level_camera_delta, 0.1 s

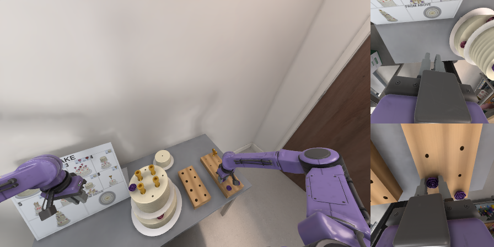R 237 772 384, 0 100 0, 89 0 45, 31. L -406 531 186, 0 100 0, 98 0 21, 14. Base. Camera 830, 0 63 77, 100 0 0

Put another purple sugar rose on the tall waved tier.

R500500499500500500495 L500500500 B500500500
